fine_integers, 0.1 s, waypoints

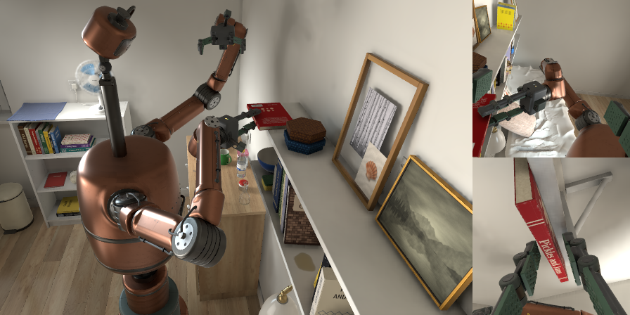R 480 -19 281, 76 64 0, 0 0 -100, 34. L 374 138 481, -15 -98 -17, -99 16 -5, 138. Camera 231 -1099 802, 14 83 -53, 99 -15 3
48029,-1935,28133,-14606,6793,-6807,3393,37420,13751,48086,11803,-14407,10565,13800

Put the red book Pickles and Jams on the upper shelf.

47424,-1859,28140,-14635,6781,-6763,3394,37401,13769,48115,11802,-14404,10571,13799
